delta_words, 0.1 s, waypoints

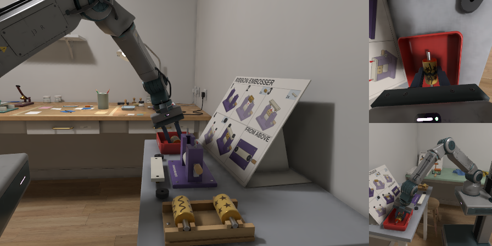R -27 248 895, 33 94 6, -92 34 -19, 33. Camera 274, 1 20 98, 100 -3 0

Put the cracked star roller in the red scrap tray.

R right 0 tipleft 1 close 19
